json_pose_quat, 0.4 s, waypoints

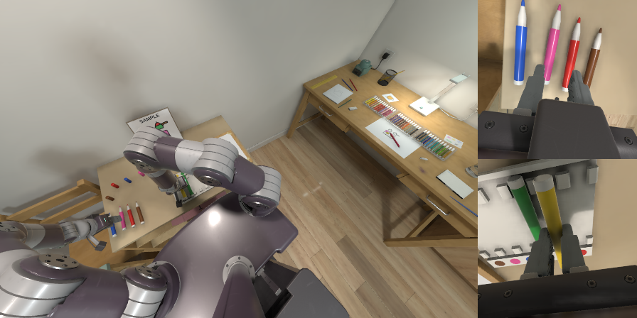R 401 9 53, 27 -6 -96, 17 99 -1, 16. L 445 321 80, 24 -19 -95, -17 -97 15, 34. Base. Camera -8 -41 859, 36 -32 -87, -66 -75 0
{"right": {"position": [0.401, 0.009, 0.053], "rotation": [0.141, 0.084, 0.986, -0.017], "gripper": 0.016}, "left": {"position": [0.445, 0.321, 0.080], "rotation": [0.088, 0.985, -0.073, 0.127], "gripper": 0.034}, "base": [0.000, 0.000, 0.000]}

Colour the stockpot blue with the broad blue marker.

{"right": {"position": [0.401, 0.008, 0.054], "gripper": 0.000}, "left": {"position": [0.444, 0.375, 0.064], "rotation": [0.007, 0.986, -0.071, 0.152]}}
